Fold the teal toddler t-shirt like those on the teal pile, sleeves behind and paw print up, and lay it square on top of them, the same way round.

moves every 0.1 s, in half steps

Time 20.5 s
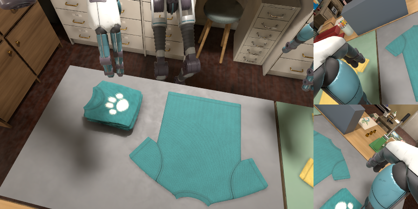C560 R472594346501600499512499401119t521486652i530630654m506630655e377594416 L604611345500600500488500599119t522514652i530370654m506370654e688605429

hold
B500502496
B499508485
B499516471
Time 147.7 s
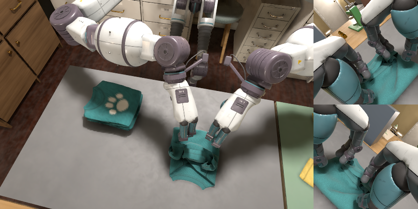C560 R522650314506599484512484402026t521535653i530581655m506581654e418624408 L547651309488599488552517584026t522465653i530419654m506419655e674593380

R498518500497508495500 L504518499499492506500
R498518499495508495500 L503518497498490509500
R498524500494510493500 L503522497498490509500
R496524501494512491500 L504524499498490509500
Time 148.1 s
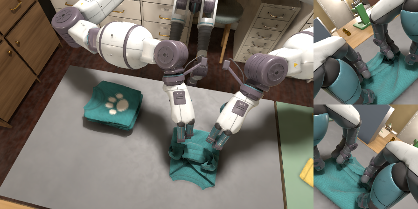C560 R522654314510598480505480402026t521535653i530581655m506581654e417629409 L547655308483598486545520587026t522465653i530419654m506419655e676597381

R496524499494512491500 L502526500498490511500
R496526499494510493500 L504526499498488511500
R496526499494510493500 L503526497498488509500
R496526499494512493500 L503524497498488509500e507516504
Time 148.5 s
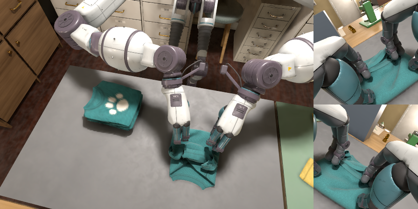C560 R521659314514596476497476403026t521535653i530581655m506581654e417634412 L548659308478596484537524590026t522465653i530419654m506419655e677602382

R498522500494512493500 L504524499498490509500
R500522500494510493500 L504520499498490509500
R500518500497508495500 L504518499498492507500
R498516500497506497500 L502514500499494504500
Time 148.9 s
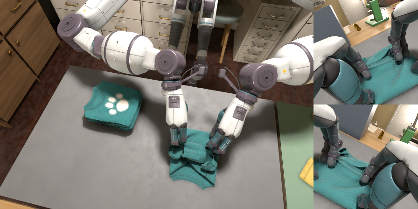C560 R521663313517594471488473404026t521535653i530581655m506581654e417639414 L548664307473594480529527592026t522465653i530419654m506419655e678606383

L500508500
hold
R500500498
R500502498
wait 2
R500502500
Lt499499500
hold
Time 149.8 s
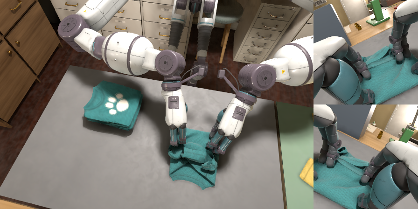C560 R521664313517594471487473405026t521535653i530581655m506581654e417640414 L548665307473594481528527592025t521464653i530419654m506419655e678607383

R500502500
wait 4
Rt500499500 L500502498
R500502498 Lt500501500
L500504500
L500504500
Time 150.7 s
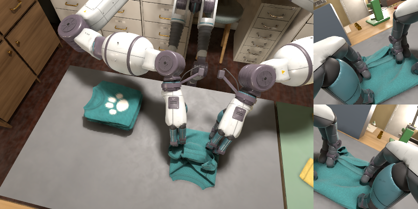C560 R521664313517594471487473405026t522535653i530581655m506581654e417640414 L548665307473594481528527592026t521465653i530419654m506419655e678607383

R500502500
R500504500
hold
L500504498
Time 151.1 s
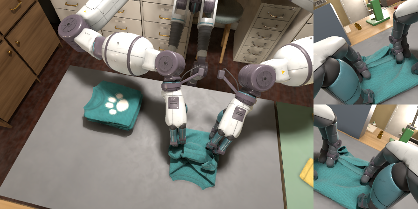C560 R521665313517594471487473405026t522535653i530581655m506581654e417641414 L548665307473594481528527592026t521465653i530419654m506419655e678607383

Rt499499500 Lt501500500
hold
hold
R500502498501500498500t500496501i500502500m500502500 Lt500504500i500497500m500498500
R501502494507502496500t500492501i500506500m500506500 L497502495504498501500t500508499i500494500m500494500
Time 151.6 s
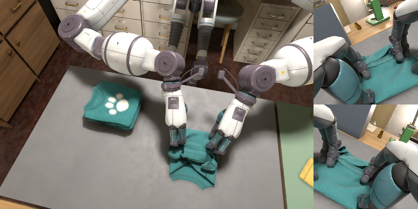C560 R521665313517594472486474404028t521534653i530582655m506582654e417641414 L548665307473594481528527592028t522466653i530418654m506418655e678607383

R500502490512502497500t500487500i500509500m500509500 L496502493506498501500t500513499i500491500m500491500
R500502490510500498500t500483500i500511500m500511500 L496504491508498498500t500517499i500490500m500489500
R498502492508500498500t500480499i500511500m500511500 L498504490508500498500t500519500i500489500m500489500
R499502494506500499500t500479499i500511500m500511500 L498502492506500499500t500520500i500489500m500489500
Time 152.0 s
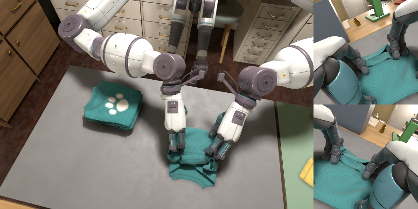C560 R520665312519596478485481403057t522518653i530595655m506595654e418639412 L547665305473595486527521594056t522481652i530405654m506405655e676606381

R498502492506500499500t500478498i500511500m500511500 L499502494506500499500t500521500i500489500m500489500
R498502492t500479498i500511500m500511500 L498504492506500499500t499522499i500488500m500489500
R498502492504500499500t499481498i500511500m500511500 L498504490504500499500t499523498i500483500m500489500
R500502492504500499500t499483498i500511500m500511500 L498502492504500499500t499522497i500479499m500489500
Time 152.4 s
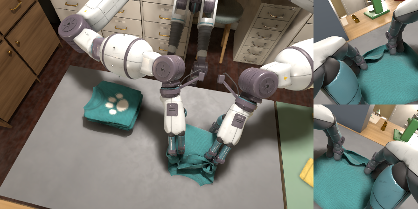C560 R520665310520596482485485402095t522495651i530609655m506609654e419638411 L547666304475596490527517595096t522506651i530389655m506391655e675605380

R500502492504500499500t499485498i500511500m500511500 L498500492504500499500t499510500i500483499m500488500
R500500492t499488498i500511499m500511500 L498500492t500499502i500491500m500487500
R498500492502500500500t499491499i500511500m500511500 L496502493502500500500t500495503i500496501m500485499
R498502492504500499500t500491497i500510499m500512500 L496502493504500499500t500501501i500498501m500483499
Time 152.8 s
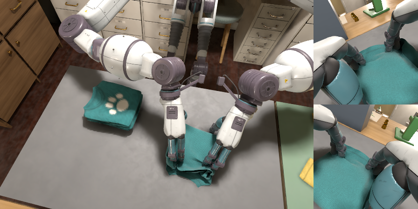C560 R520665309520597484485487402119t521481649i530623655m506621655e420638410 L547666303475596492527515595113t521510652i530376654m506378655e673605379

R498502492i500507499m500509500 L496504493504500499500t500504500i500496500m500484499
R498502492502500500500t500502501 L498504492i500495499m500489499
R499500494502500500500t500509504 L498504492502500500500m500501500
R501502494502500500500t500510504 L496504493504500499500m500506501
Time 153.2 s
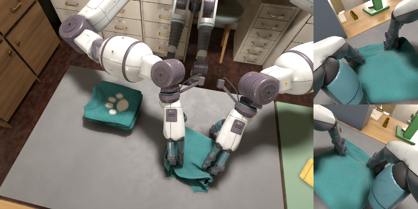C560 R520666307521597486485489402119t521481650i530630654m506630655e421637409 L546667301476597494527513595119t521513652i530371654m506365654e672604377

R500502492502500500500 L497504495m500507501
R500504492502500500500 L499504494m500505501
R498504492502500500500 L498504492502500500500
R501504494502500500500 L496506493
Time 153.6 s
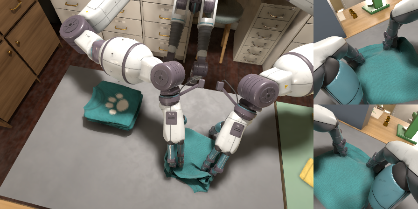C560 R520666306521597488485491402119t521485651i530630654m506630655e421637409 L546668300476597496527511596119t521514652i530371654m506370655e671604376

R501504494502500500500 L496504493502500500500
R501504494502500500500 L499504494504500499500
R500504492 L499502494
R498504492502500500500t500501500 L496504493m499500500
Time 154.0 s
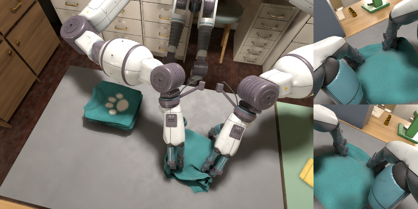C560 R520667304521597489485492401119t521485651i530630654m506630655e422637408 L545668299476597497528510596119t521513652i530371654m506371655e669604376

R498504492 L496504493
R498504492 L498504492502500500500
R500504492m500501500 L498504492504500501500m500499499
R500502492502500500500 L498504492
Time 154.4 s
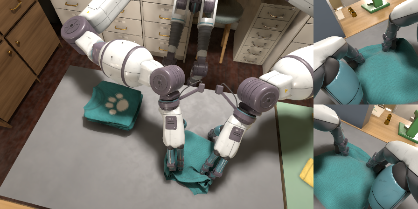C560 R520667303521597490485493401119t522486651i530630654m506630655e423637407 L545668297476597498528509596119t521513652i530371654m506371654e668604375

R498504492 L498506492
R498504492t500501500 L500504492m500499500
R499504494 L498504492504500499500m500499501
R500504492502500500500 L498506492
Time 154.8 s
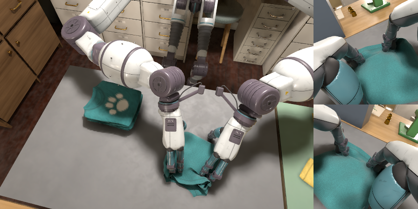C560 R519668302521597490485493401119t522487651i530630654m506630655e424637407 L544668296476597499528508596119t521513652i530371654m506370654e667604374

R500504492t500501500 L498506492m500499501
R500504492t500502500 L498506492
R498504492t500503500 L499506494
R499504494502500500500t500503500m500501499 L499506496504500499500m499499500
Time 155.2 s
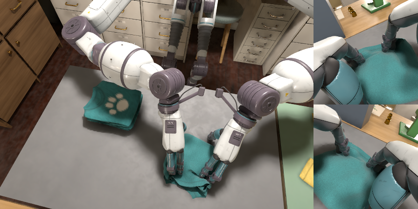C560 R519668300521597491485494401119t522489651i530630654m506630655e424637406 L544668295476597499528508596119t521513652i530371654m506369654e667605374

Rt500501501
Rt500499501
Rt500498501
Rt500497500m500500501 Lm499500501
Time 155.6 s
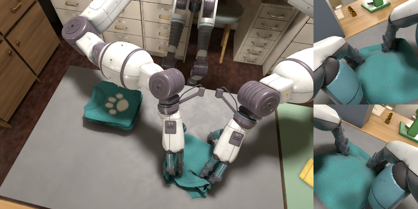C560 R519668300521597491485494401119t522488652i530630654m506631654e424637406 L544668295476597499528507596119t521513652i530371654m506369654e666604374

hold
hold
Lm499501500
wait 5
Rm500499500
hold
hold
Rm499500501
hold
hold
